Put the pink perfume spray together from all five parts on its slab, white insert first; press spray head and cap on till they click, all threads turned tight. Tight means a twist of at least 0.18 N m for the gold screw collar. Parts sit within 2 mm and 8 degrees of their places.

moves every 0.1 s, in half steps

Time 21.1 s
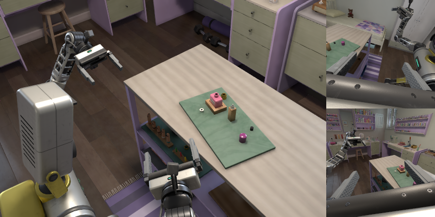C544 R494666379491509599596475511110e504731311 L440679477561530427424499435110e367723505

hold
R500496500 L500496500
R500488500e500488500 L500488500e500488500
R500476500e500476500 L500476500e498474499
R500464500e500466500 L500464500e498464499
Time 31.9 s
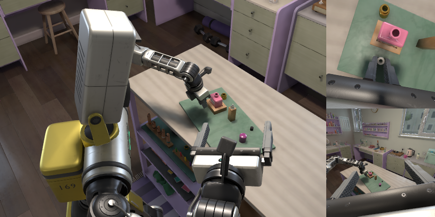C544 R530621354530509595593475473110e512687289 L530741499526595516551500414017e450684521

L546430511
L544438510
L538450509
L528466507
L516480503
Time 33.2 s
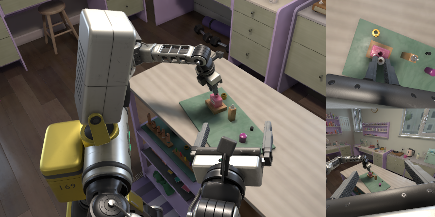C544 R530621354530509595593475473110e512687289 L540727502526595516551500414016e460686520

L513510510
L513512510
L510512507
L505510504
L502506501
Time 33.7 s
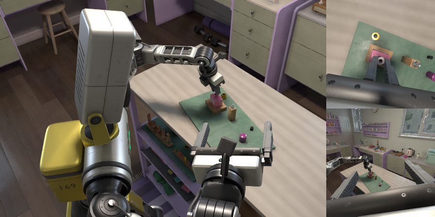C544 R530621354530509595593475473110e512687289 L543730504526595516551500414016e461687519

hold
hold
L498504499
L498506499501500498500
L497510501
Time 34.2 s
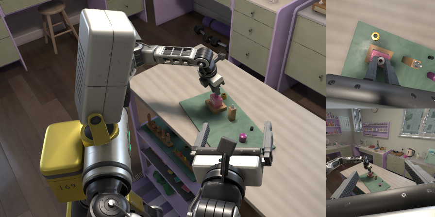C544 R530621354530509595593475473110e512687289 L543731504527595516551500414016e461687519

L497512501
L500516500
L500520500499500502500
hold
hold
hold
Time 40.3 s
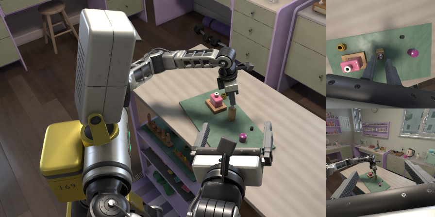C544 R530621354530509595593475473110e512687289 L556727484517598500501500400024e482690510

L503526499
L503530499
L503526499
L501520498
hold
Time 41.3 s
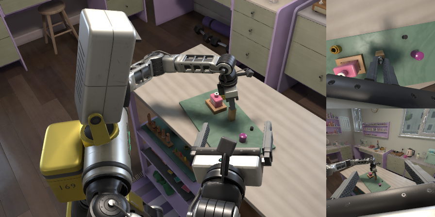C544 R530621354530509595593475473110e512687289 L557734484517598500500499400014e481693509

L500500500500500500495
L500500500500500500496
hold
L500500500500500500496
L500500500500500500504
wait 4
L500488500
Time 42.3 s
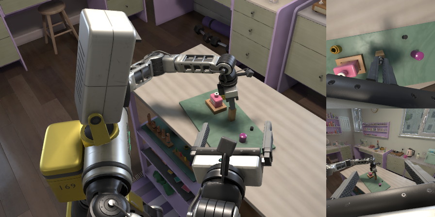C544 R530621354530509595593475473110e512687289 L557734484517598500500499400010e481693509

L500474500
L500448500
L500430500
L500424500
L499430502
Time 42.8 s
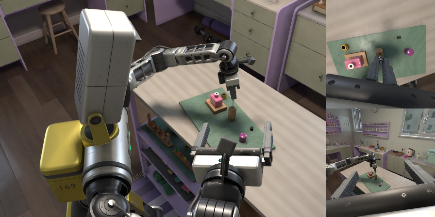C544 R530621354530509595593475473110e512687289 L557717484518598500500499400010e483688509

L495448506500498500500
L488468516
L472482540500496500500
L458490560500494500500
L451496567500492500500
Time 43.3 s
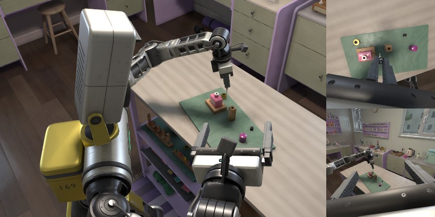C544 R530621354530509595593475473110e512687289 L550711493518598500504500400010e478684513

L452500564502492501500
L464500547501494503500
L479500530
L491502515500498500500
hold
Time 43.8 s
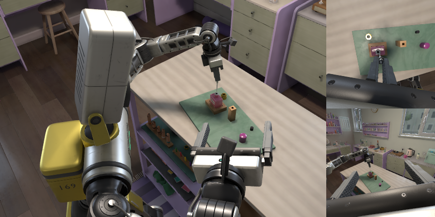C544 R530621354530509595593475473110e512687289 L543711503517598501508500400010e468683518

hold
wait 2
L502506505
L504514511
L502522510498500499500
L500528504
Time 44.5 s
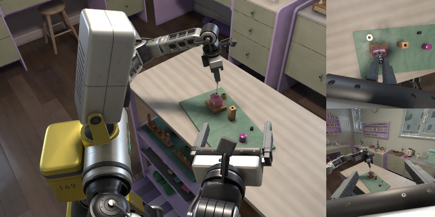C544 R530621354530509595593475473110e512687289 L543713504518598501508499400010e467683518

L500534500
L500540500
L500548500
L500550500
L500542500
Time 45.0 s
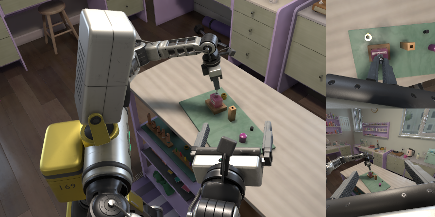C544 R530621354530509595593475473110e512687289 L543725504518598501508499400010e465686518

L500534500
L500528500
L500524500
hold
hold
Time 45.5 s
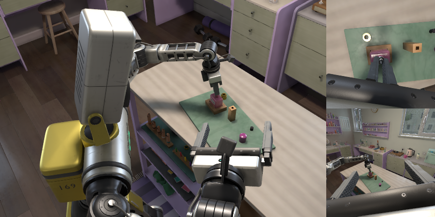C544 R530621354530509595593475473110e512687289 L543731504518598501508499400010e464688518

hold
L500504500499500502514
L500500500
L500490500
L502476501500496500503
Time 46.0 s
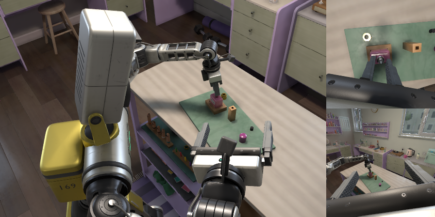C544 R530621354530509595593475473110e512687289 L543730504517598500509499400028e464688518

L504466506501486503500
L509464513499476506505
L521484525498464510500
L530512539498452513504
L534538545496446514500
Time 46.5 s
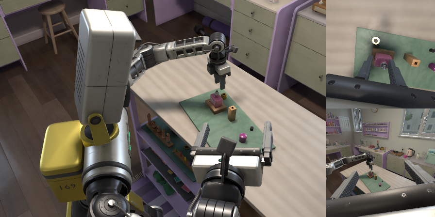C544 R530621354530509595593475473110e512687289 L548727511509600503540499408036e472687515

L534552545494444513504
L527560537495450511500
L519562525497460507500
L509550513498474504500
L503532504499486502500
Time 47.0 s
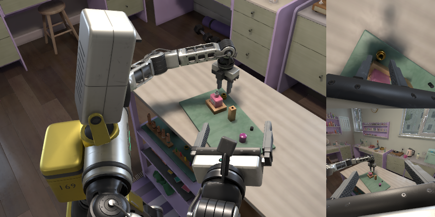C544 R530621354530509595593475473110e512687289 L553740518500600500569500428040e482692509

L502514501500494500500
hold
L500500500
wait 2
L500508500
L500518500500500500496
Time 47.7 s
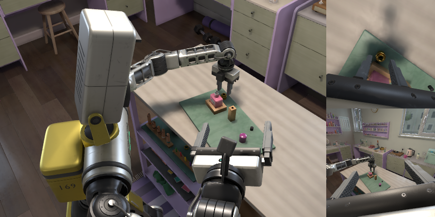C544 R530621354530509595593475473110e512687289 L554743518500600500571500430040e482693509

L501528498
L501532498500500500497
L500528500
L500520500
L500510500
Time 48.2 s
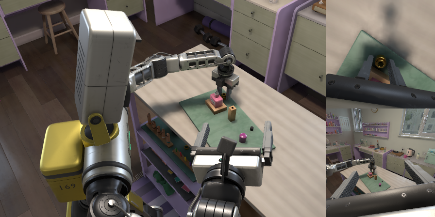C544 R530621354530509595593475473110e512687289 L554750518500600500571500430036e482695508

hold
hold
L500500500500500500492
hold
L500500500500500500492
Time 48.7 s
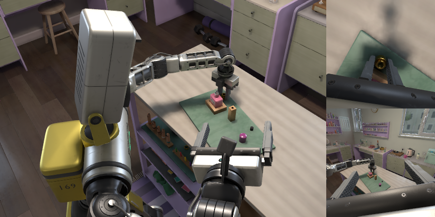C544 R530621354530509595593475473110e512687289 L554750518500600500571500430025e482695508

hold
hold
hold
L500492500500492500492
L500480500500482500500
L500460500500468500500
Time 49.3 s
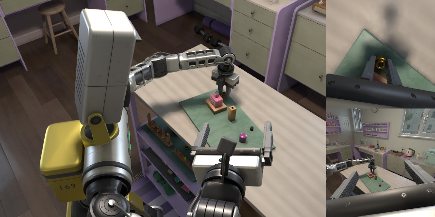C544 R530621354530509595593475473110e512687289 L554748518500600500577500437025e482695508

L499444497500452500500
L496434494500434500500
L494434490500420500500
L491440482499414502500
L489450477499412502500
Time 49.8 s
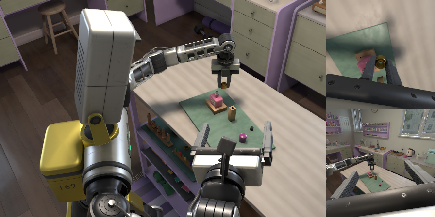C544 R530621354530509595593475473110e512687289 L552731515500600500600500500025e482690510

L486460473500412500500
L483468470500414500500
L482474467499414502500e488492507
L482480467499418502500e489484510
L486486473498438499500
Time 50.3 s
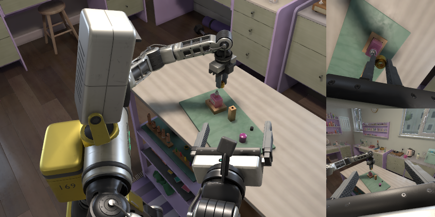C544 R530621354530509595593475473110e512687289 L548723507500600501572500569025e479688512

L491492482498460499500
L496496494499478502500
hold
L500500500
hold
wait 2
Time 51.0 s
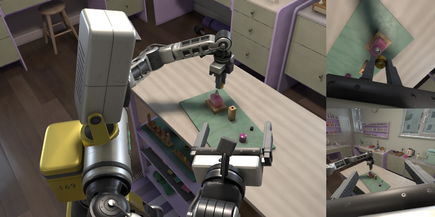C544 R530621354530509595593475473110e512687289 L547722505499600500562500579025e478688512

L495502497500494500500
L488506497500488500500
L484512497500484500500
L482520496500482500500
L488528497
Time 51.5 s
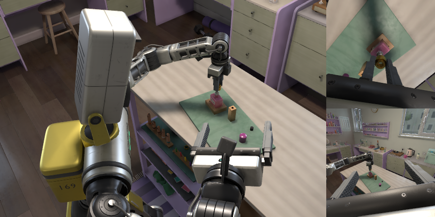C544 R530621354530509595593475473110e512687289 L544725504500600500553500585025e475689513

L496534498
L500530500
L500522500
L500518500
L500516500
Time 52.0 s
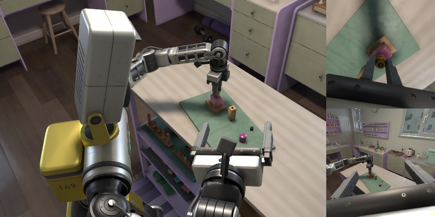C544 R530621354530509595593475473110e512687289 L543732504500600500552500586025e473691514

L500510500
hold
L500504500500498500500
hold
hold
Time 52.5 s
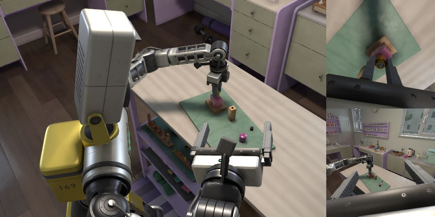C544 R530621354530509595593475473110e512687289 L543733504500600500551500586025e473692514

L500504500500528500500
L500504500500560500500
L502504501500588500500
L502504501500606500500
L500504500500612500500
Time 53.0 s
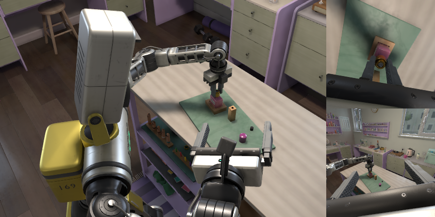C544 R530621354530509595593475473110e512687289 L543733504500600500590500543025e473691514

L500504500500614500500
L500504500500616500500
L500504500500616500500
L500504500500614500500
L500504500500614500500
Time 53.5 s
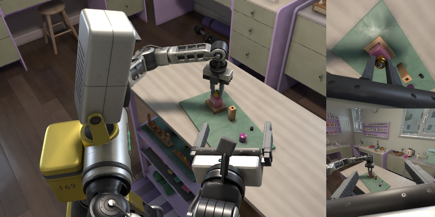C544 R530621354530509595593475473110e512687289 L543733504500600500582500443025e473689514

L500504500500616500500
L500504500500616500500
L500504500500616500500
L500504500500614500500
L500504500500614500500
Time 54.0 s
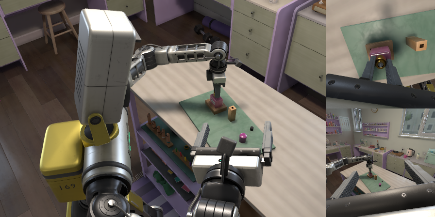C544 R530621354530509595593475473110e512687289 L543733504500600500490500400025e473688515

L500504500500616500500
L500504500500616500500
L500504500500614500500
L500504500500614500500
L500504500500616500500
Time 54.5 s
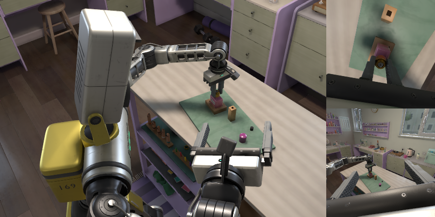C544 R530621354530509595593475473110e512687289 L543733504500600500409500459025e473687515

L500504500500616500500
L500504500500616500500
L500504500500616500500
L500504500500614500500
L500502500500614500500
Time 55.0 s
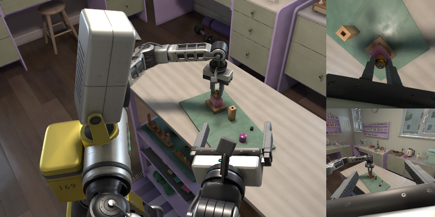C544 R530621354530509595593475473110e512687289 L543733504500600500420500560025e473687515

L500502500500612500500
L500502500500596500500
L500502500500574500500
L500502500500542500500
hold
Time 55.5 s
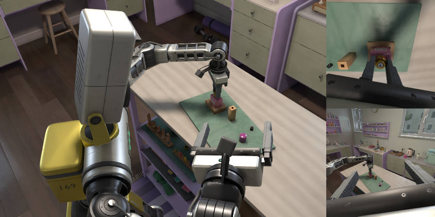C544 R530621354530509595593475473110e512687289 L543733504500600500483500599025e472686515

L500502500500502500500
hold
L500502500500500500511
hold
L500498500500494500500
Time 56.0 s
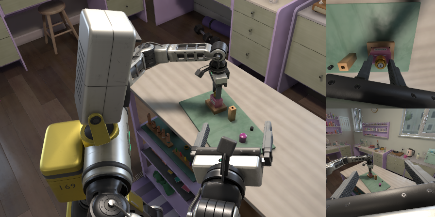C544 R530621354530509595593475473110e512687289 L543734504500600500485500599036e472686515

L500496500500470500500
L502498501500442500500
L500500500500416500500
L500500500500398500500e497498501
L500500500500388500500
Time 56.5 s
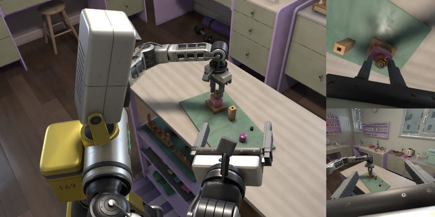C544 R530621354530509595593475473110e512687289 L543733504500600500432500573036e473686515

L500500500500386500500
L500500500500386500500
L500500500500386500500
L500500500500386500500
L500500500500386500500
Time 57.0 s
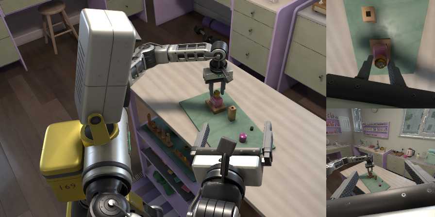C544 R530621354530509595593475473110e512687289 L543733504500600500403500476036e473687515

L500500500500386500500
L503500499500388500500
L503500499500388500500
L500500500500386500500
L499500502500386500500
